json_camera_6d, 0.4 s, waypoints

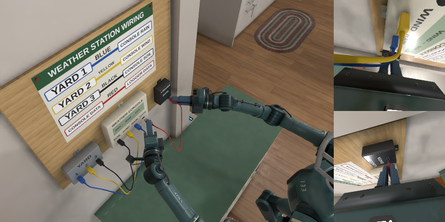R 34 -45 1135, -100 -5 5, 1 62 79, 8. L -70 52 1060, -13 -78 61, 0 -62 -79, 8. Base. Camera 1304, -1 -62 -79
{"right": {"position": [0.034, -0.045, 1.135], "rotation": [0.065, -0.787, 0.613, 0.007, 0.615, 0.788], "gripper": 0.008}, "left": {"position": [-0.070, 0.052, 1.060], "rotation": [-0.991, 0.106, -0.080, -0.003, -0.619, -0.786], "gripper": 0.008}, "base": [0.000, 0.000, 0.000]}

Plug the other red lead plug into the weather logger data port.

{"right": {"position": [0.034, -0.045, 1.135], "rotation": [0.065, -0.792, 0.607, 0.007, 0.609, 0.793], "gripper": 0.000}, "left": {"position": [-0.070, 0.053, 1.059], "rotation": [-0.991, 0.106, -0.079, -0.003, -0.619, -0.786], "gripper": 0.000}, "base": [0.000, 0.000, -0.001]}
